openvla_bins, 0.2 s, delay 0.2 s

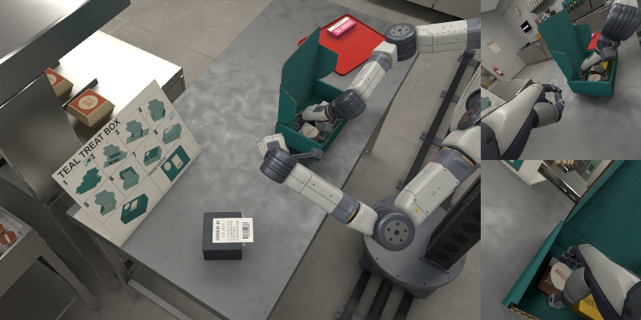R 239 -93 1467, 0 58 81, -82 -46 33, 76, tips 15 1 125, 21 93 125, 4 92 125, -12 92 122, -27 90 109. L 116 -5 1250, 14 40 90, 18 89 -42, 0, tips 33 -78 94, 29 -110 121, 6 -40 64, -10 -37 59, -22 -38 54. Base. Camera 2010, 0 -58 -81

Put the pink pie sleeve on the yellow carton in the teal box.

128 116 111 128 128 128 201 128 128 128 128 128 128 128 128 128 128 128 128 128 128 128 128 128 128 128 128 128 0 128 128 128 128 128 128 128 128 128 128 128 128 128 128 128 128 128 128
